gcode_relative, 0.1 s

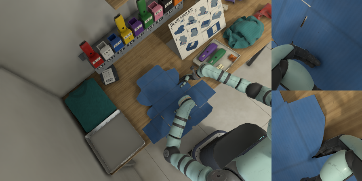R 595 -1 46, -9 96 -26, 62 -15 -77, 47, tips 13 11 104, 18 72 106, 4 69 106. L 474 110 32, 21 57 -80, -16 82 54, 61, tips 13 -1 104, 17 -70 106, 4 -78 105. Base. Camera 245 323 1268, 38 -5 -92, -56 -81 -19

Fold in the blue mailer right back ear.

T1 G91 G1 X-10.2 Y-0.7 Z11.4 A0.4 B-3.8 C1.1 S32.5
T2 G91 G1 X0.0 Y0.0 Z0.0 A0.0 B0.0 C0.0 S66.4
T2 M100 (index) -0.5 -2.2 -0.9
